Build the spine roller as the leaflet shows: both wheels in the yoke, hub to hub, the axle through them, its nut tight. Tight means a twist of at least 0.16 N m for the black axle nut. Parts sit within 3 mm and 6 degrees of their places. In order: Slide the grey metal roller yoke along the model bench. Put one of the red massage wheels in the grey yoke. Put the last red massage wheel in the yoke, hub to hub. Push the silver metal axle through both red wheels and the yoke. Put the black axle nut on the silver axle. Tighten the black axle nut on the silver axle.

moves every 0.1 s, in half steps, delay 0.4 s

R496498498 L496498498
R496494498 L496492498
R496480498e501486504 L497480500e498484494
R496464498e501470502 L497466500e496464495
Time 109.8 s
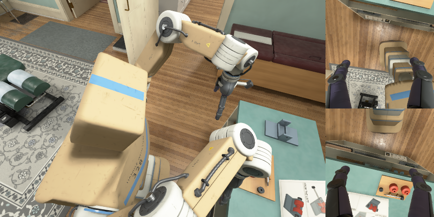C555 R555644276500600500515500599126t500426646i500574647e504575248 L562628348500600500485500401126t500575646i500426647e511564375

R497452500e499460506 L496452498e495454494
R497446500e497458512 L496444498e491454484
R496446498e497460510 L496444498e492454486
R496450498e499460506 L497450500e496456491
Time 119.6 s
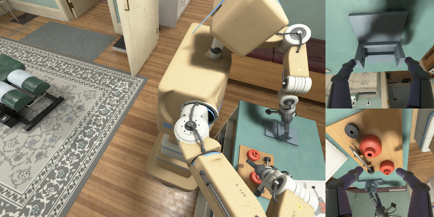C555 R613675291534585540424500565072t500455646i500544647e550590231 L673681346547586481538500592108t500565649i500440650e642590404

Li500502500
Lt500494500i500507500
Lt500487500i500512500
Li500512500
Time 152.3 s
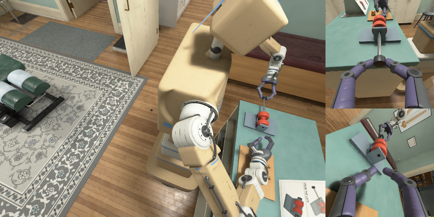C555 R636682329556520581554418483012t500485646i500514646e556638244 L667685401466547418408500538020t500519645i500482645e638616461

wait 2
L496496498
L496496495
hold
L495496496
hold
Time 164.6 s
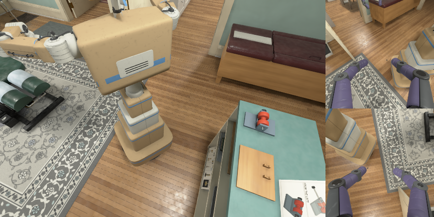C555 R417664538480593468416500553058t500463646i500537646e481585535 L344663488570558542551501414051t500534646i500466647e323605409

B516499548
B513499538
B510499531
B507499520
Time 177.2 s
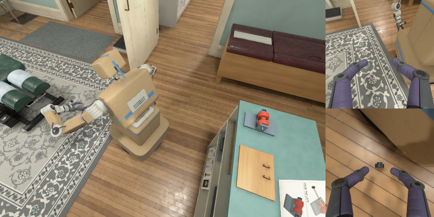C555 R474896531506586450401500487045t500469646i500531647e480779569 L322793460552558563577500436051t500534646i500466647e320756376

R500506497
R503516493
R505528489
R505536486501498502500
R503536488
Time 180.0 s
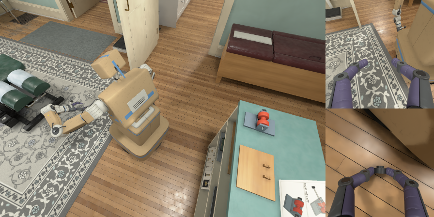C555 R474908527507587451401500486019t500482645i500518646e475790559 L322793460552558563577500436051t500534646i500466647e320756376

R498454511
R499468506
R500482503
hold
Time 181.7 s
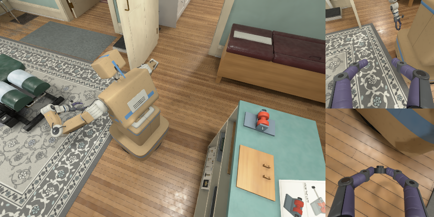C555 R468878543505587452401500490019t500482645i500518646e485764578 L322793461552558563577500436051t500534646i500466647e320756376

R421404545500518500500e482458516
R420408536500516500500
R415408526497518500500
R415416502497518500500
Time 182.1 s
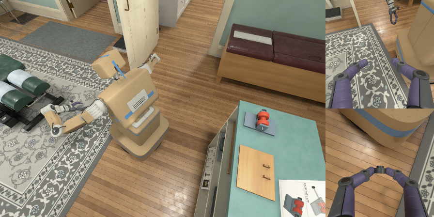C555 R454859554499588452400500502019t500482645i500518646e488753582 L322793461552558563577500436051t500534646i500466647e320756376

R410422478500518500500
R406426459500518500500
R405430447498516501500
R402430440498518501500e439486507
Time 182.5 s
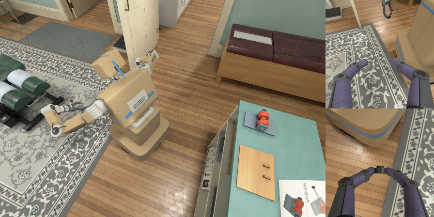C555 R436839562493588453401500516019t500482645i500518646e485745585 L322793461552558563577500436051t500534646i500466647e320756376

R405430440498518501500
R404428439497518502500
R408432441496518501500
R404430439496516501500
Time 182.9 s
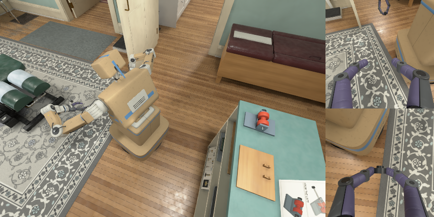C555 R416824554487588454404500528019t500482645i500518646e477742586 L322793461552558563577500436051t500534646i500466647e320756376

R408432441498512501500e407474483
R414436446498508501500e410468478
R428446455
R448460466498502501500
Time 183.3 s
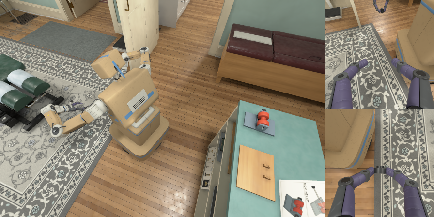C555 R396809541480587455409500541019t500482645i500518646e461738587 L322793460552558563577500436051t500534646i500466647e320756376

R470476479
R489488491
R496494498
R500496500501500502500
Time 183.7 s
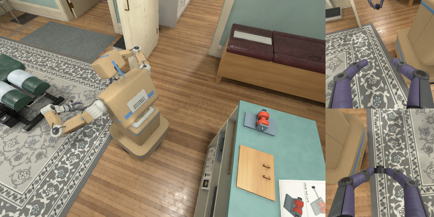C555 R377796530478587456411501546019t500482645i500518646e443732582 L322793460552558563577500436051t500534646i500466647e320756376

hold
hold
R503494500 L503492500
R503488500e500500497 L503486500501500502500e499490506
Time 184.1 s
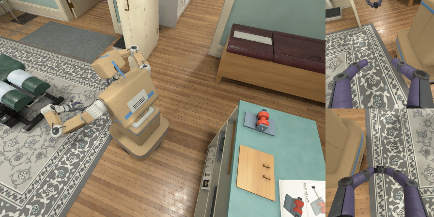C555 R373793527477587456411501547019t500482645i500518646e438731580 L322793460552558563577500436051t500534646i500466647e320756376

R503480500e499496496 L503478500e502482506
R502472499e500488493 L503472500e500474507
R502468499501500502500e499482491 L502468499e500468507
R502462499e500474490 L502460499e501460509
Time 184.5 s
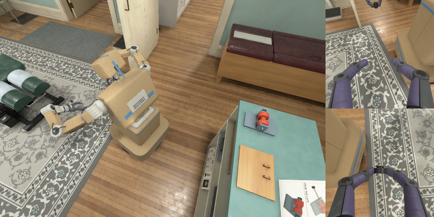C555 R373793527477587456411500547019t500482645i500518646e438730580 L322793460552558563577500436051t500534646i500466647e320756376

R503456500e499466488 L503454500e503454508
R503450500e499462488 L503450500e501450509
R503446500e499460488 L503444500e500450507
R502448499e499460488 L503446500e500452507
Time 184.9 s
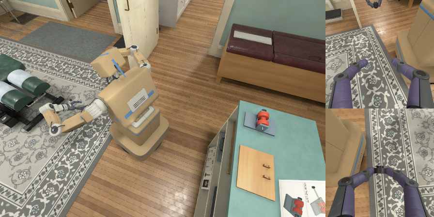C555 R373788527476587456411499547019t500482645i500518646e439728579 L321788460552557563577501436051t500534646i500466647e320750376

R502456499e497464490 L502456499e503456508
R502458499e499464488 L502458499501500502500e503456508
R503454500e499460488 L503454500e503452508
R503454500e500458490 L503454500e501452509
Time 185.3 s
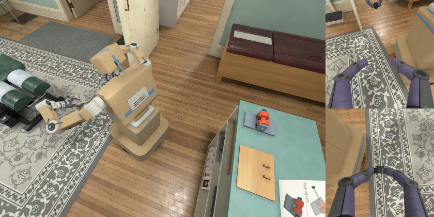C555 R373777527476587456411499546019t500482645i500518646e440719577 L322777461552557563577501436051t500534646i500466647e321740376

R501454502e500458490 L503454500e501452509
R502454499e499460488 L503454500e501452509
R502456499e499458488 L503454500e503452510
R503458500e499458488 L504456499e503452510
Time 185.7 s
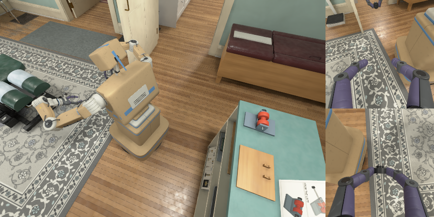C555 R373768527476587456411499546019t500482645i500518646e440711575 L321768460552557564577502436051t500534646i500466647e322730377

R503452500e499456488 L504452499e501450509
R503450500e499456488 L503450500e501450509
R502454499e499458488 L503452500e501450512
R502454499e499458488 L503454500e501450512
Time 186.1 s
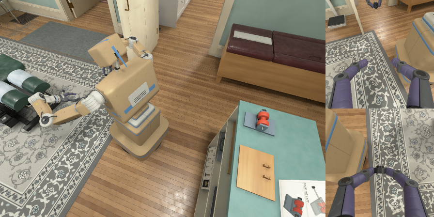C555 R373759527476587456411499546019t500482645i500518646e440702573 L321759461552557564577502436051t500534646i500466647e323719378

R503454500e499456488 L503454500e503448510
R504454499e500456490 L503452500e501448509
R503452500e497454490 L504450499e501450509
R503452500e497456490 L504452499e503450510
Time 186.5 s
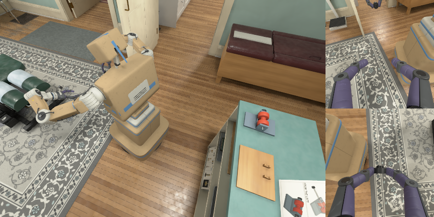C555 R373749527476587456411499546019t500482645i500518646e441692571 L321749461552557564577502436051t500534646i500466647e323709378

R502454499e497456490 L503454500e501450512
R502454499e497456490 L503454500e501450512
R503454500e497456490 L502452499e501448512
R504454499e497456490 L504454499e501448512
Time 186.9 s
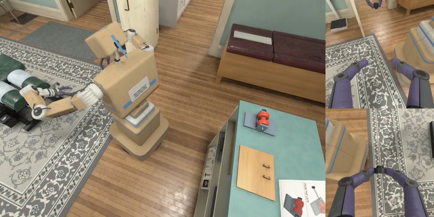C555 R373740527476587456411499547019t500482645i500518646e441683569 L321739461552557564577502436051t500534646i500466647e324698379

R504452499e497454490 L504452499e501448512
R504450499e496454491 L504450499e501448512
R503452500e495454489 L504450499e501448512
R502452499e495454489 L503448500e501446512
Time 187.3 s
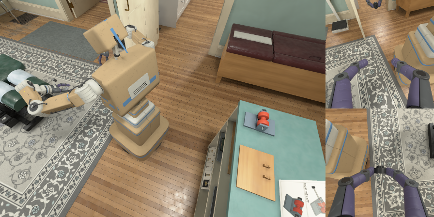C555 R373730527476587456411499546019t500482645i500518646e441673567 L321730460552557564577502436051t500534646i500466647e325687380

R502452499e496454491 L503450500499500498500e501446512
R503456500e496458491 L503456500e501454512
R503464500e496466491 L504464499e503460510
R504460499e496462491 L506458501e501456509
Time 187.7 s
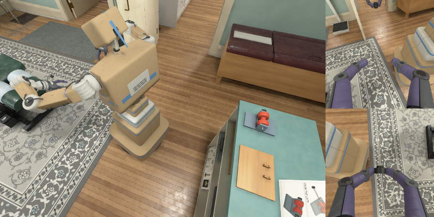C555 R373720527476587456411499546019t500482645i500518646e442663566 L321720460552557564577502436051t500534646i500466647e326676381

R504456499e496458491 L506456501e501454509
R504456499e495458489 L504456499e501454512
R503454500i500464479e493458490 L504456499e501452512
R503456500e493458490 L504454499e501452512
